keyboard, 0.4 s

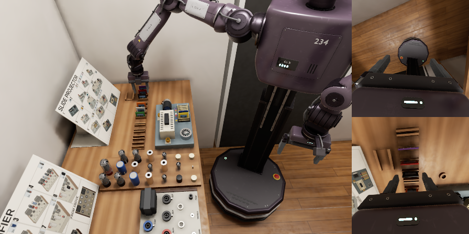R -237 787 967, 0 100 0, 100 0 5, 64. L 411 667 424, 0 100 0, -93 0 37, 110. Base. Camera 864, -3 73 69, 100 4 0

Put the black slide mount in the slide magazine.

R> f23 e1
